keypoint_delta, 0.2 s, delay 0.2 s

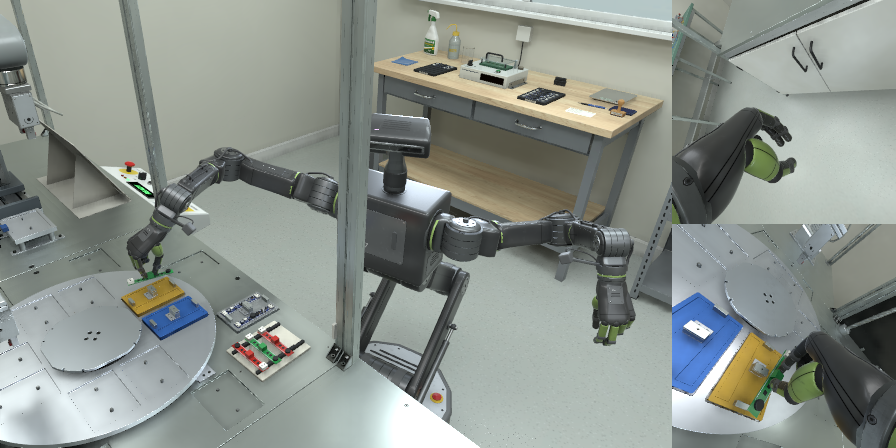R -495 869 1174, -10 99 10, -75 -1 -66, 5, tips 19 30 124, 16 55 126, 6 45 63, -10 43 56, -22 42 51. L 641 873 965, 11 97 21, 6 -21 98, 25, tips 15 -27 124, 24 -67 125, 7 -67 126, -10 -40 66, -21 -39 59. Base. Camera 939, 1 52 86, 100 -2 0

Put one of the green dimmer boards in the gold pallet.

R489524506493500495502500501t499514496i503485494m500500501r499500500l501499500 L500500500500499504500501496t500500500i500499499r500500500l500500500
